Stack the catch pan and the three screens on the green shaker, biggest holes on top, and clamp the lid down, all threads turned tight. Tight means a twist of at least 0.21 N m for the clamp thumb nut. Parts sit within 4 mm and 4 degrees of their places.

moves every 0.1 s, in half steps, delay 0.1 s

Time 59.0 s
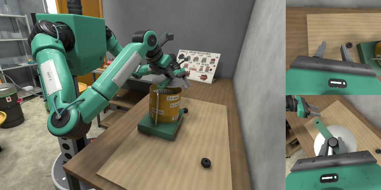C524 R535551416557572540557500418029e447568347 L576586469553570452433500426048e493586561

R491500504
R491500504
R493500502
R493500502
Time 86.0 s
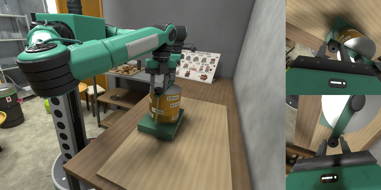C524 R520560392500600499596500529041e452523331 L542561438499600499500499400041e528517531

R497498503502392501500 L497498503499390502500
R499498504500390500500e504494501 L499498504501388502500
R499498504500390500500 L499498504502390501500
R499496502500390500500 L497500503500390500500
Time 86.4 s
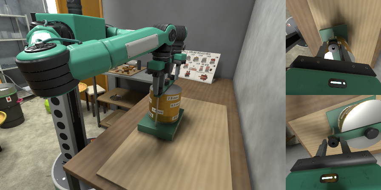C524 R519561392500600500543500590041e451523331 L541561438499600499574500433041e528518531

R498498501500418500500 L498498501500418500500
R498498501500464500500 L498498501500464500500
hold
hold
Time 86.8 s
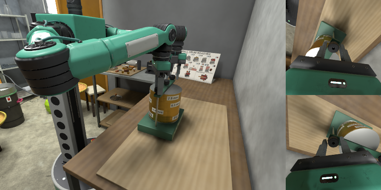C524 R519561392500600500486500599041e451522331 L541561438500600499599500485041e528519530

R499498504500502500460 L499498504499502502460
R499498504500506500500 L499498504500506500500
R497498503500518500500 L499498504500520500500
R497498503498556499500 L497498503500556500500
